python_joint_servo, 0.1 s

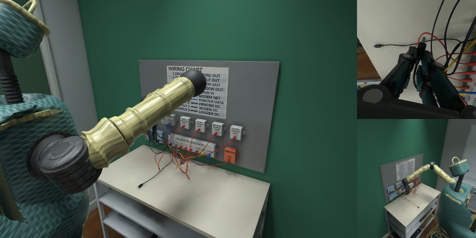R joints 111 17 62 98 -71 -78 6, 704 31 224, -8 -18 -98, 91 -41 1, 12. Torso joints 714. Camera -180 -747 766, 79 52 -34, 54 -84 -2
arm.servo_j([1.937, 0.294, 1.082, 1.704, -1.231, -1.367, 0.106])
arm.gripper.move(0.012)
torso.move(0.714)

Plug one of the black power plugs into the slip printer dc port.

arm.servo_j([1.958, 0.325, 1.094, 1.699, -1.202, -1.282, 0.381])
arm.gripper.move(0.000)
